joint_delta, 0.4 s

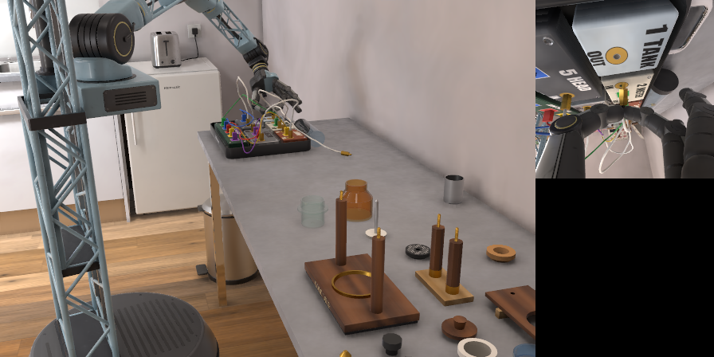R joints -46 71 -19 64 -15 78 63, 720 305 92, -8 -71 -70, 94 -29 18, 0, tips 0 -13 159, 30 97 175, 0 6 162, -30 97 175. Torso joints 576. Base. Camera -250 -1659 599, 41 85 -33, 90 -44 -3

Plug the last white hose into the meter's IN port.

R506491507505506480495501t500505497i500500500m500492495r500500500 B500500500
